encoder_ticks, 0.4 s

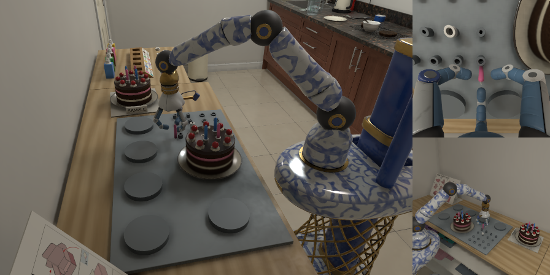R joints 28 40 3 79 -4 63 -85, 534 -242 58, -6 0 -100, 49 87 -3, 38, tips 0 -27 132, 23 13 132, -23 14 133. Torso joints 494. Base. Camera 631 716 645, -19 -82 -55, -98 21 2
2368,2507,2080,2950,2006,2770,1084,38,0,-27,132,23,13,132,-23,14,133,494,0,0,2048

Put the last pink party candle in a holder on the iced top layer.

2387,2473,2089,3007,2020,2713,1067,39,0,-28,132,24,14,132,-24,14,133,494,0,0,2048
